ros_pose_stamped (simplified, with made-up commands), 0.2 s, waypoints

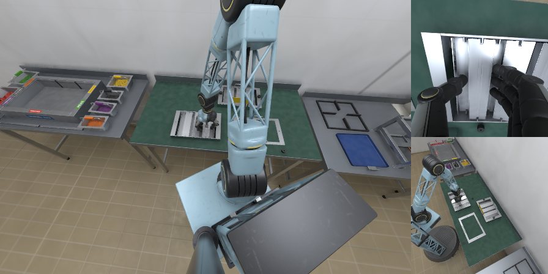R 500 -82 41, 2 1 -100, 52 86 2, 51, tips 0 -38 176, 30 36 178, 0 36 178, -30 36 178. Base. Camera 1 173 836, 46 -23 -86, -44 -90 0
pose: {position: {x: 0.5004, y: -0.0816, z: 0.0406}, orientation: {x: 0.268, y: 0.963, z: 0.007, w: 0.010}}
gripper: {position: 0.0512}
thumb: {thumb_x: 0.0000, thumb_y: -0.0384, thumb_z: 0.1761}
index: {index_x: 0.0303, index_y: 0.0361, index_z: 0.1780}
middle: {middle_x: 0.0000, middle_y: 0.0362, middle_z: 0.1783}
ring: {ring_x: -0.0303, ring_y: 0.0364, ring_z: 0.1784}
base: {forward: 0.0000, left: 0.0000, turn_left: 0.000}

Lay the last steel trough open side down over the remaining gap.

pose: {position: {x: 0.5006, y: -0.0817, z: 0.0410}, orientation: {x: 0.268, y: 0.963, z: 0.007, w: 0.010}}
gripper: {position: 0.0596}
thumb: {thumb_x: 0.0000, thumb_y: -0.0423, thumb_z: 0.1761}
index: {index_x: 0.0303, index_y: 0.0416, index_z: 0.1781}
middle: {middle_x: 0.0000, middle_y: 0.0410, middle_z: 0.1783}
ring: {ring_x: -0.0303, ring_y: 0.0390, ring_z: 0.1784}
base: {forward: 0.0001, left: 0.0000, turn_left: -0.001}
